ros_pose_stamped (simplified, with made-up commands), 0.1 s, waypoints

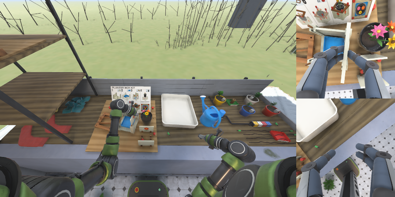R 371 -390 255, 37 -18 -91, -55 -83 -6, 50, tips 0 -34 145, 12 33 146, -12 33 146. L 610 129 217, 38 -2 -92, -21 -98 -6, 2, tips 0 10 145, 12 -9 147, -12 -9 147. Base. Head 0 46. Camera 114 -1 928, 70 0 -72, 0 -100 0
right_pose: {position: {x: 0.3705, y: -0.3903, z: 0.2554}, orientation: {x: 0.935, y: -0.288, z: 0.205, w: 0.032}}
right_gripper: {position: 0.0498}
right_thumb: {thumb_x: 0.0000, thumb_y: -0.0340, thumb_z: 0.1454}
right_index: {index_x: 0.0115, index_y: 0.0329, index_z: 0.1463}
right_middle: {middle_x: -0.0115, middle_y: 0.0329, middle_z: 0.1463}
left_pose: {position: {x: 0.6103, y: 0.1288, z: 0.2168}, orientation: {x: -0.975, y: 0.110, z: -0.195, w: 0.010}}
left_gripper: {position: 0.0022}
left_thumb: {thumb_x: 0.0000, thumb_y: 0.0104, thumb_z: 0.1449}
left_index: {index_x: 0.0115, index_y: -0.0090, index_z: 0.1466}
left_middle: {middle_x: -0.0115, middle_y: -0.0089, middle_z: 0.1466}
base: {forward: 0.0000, left: 0.0000, turn_left: 0.000}
head: {pan: -0.001, tilt: 0.798}

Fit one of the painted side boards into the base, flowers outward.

right_pose: {position: {x: 0.3706, y: -0.3906, z: 0.2553}, orientation: {x: 0.935, y: -0.287, z: 0.204, w: 0.031}}
right_gripper: {position: 0.0501}
right_thumb: {thumb_x: 0.0000, thumb_y: -0.0342, thumb_z: 0.1451}
right_index: {index_x: 0.0115, index_y: 0.0333, index_z: 0.1463}
right_middle: {middle_x: -0.0115, middle_y: 0.0333, middle_z: 0.1463}
left_pose: {position: {x: 0.6134, y: 0.1274, z: 0.2114}, orientation: {x: -0.977, y: 0.111, z: -0.179, w: 0.014}}
left_gripper: {position: 0.0000}
left_thumb: {thumb_x: 0.0000, thumb_y: -0.0061, thumb_z: 0.1375}
left_index: {index_x: 0.0115, index_y: 0.0066, index_z: 0.1395}
left_middle: {middle_x: -0.0115, middle_y: 0.0067, middle_z: 0.1395}
base: {forward: 0.0001, left: 0.0002, turn_left: 0.000}
head: {pan: 0.016, tilt: 0.800}
